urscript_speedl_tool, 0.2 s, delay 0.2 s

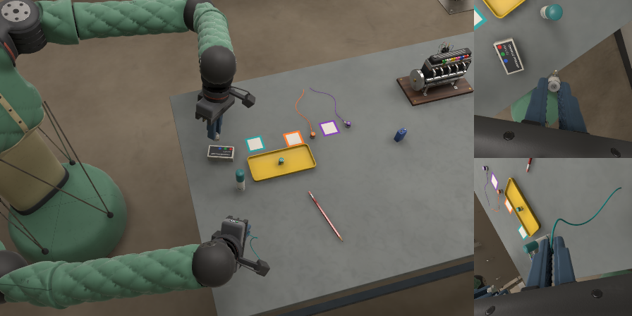R -11 947 393, 29 72 63, -15 69 -71, 5. L -90 896 651, -11 97 -21, -51 -24 -83, 14. Camera 1108, -3 84 54, 100 3 0

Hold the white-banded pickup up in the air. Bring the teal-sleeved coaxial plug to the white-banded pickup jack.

speedl(in_tool([0.065, -0.052, -0.095, 0.76, 0.14, -0.01]), a=5) # right
rq_move(255) # right
speedl(in_tool([0.214, 0.090, 0.016, -0.20, 0.10, 0.79]), a=5) # left
rq_move(254) # left
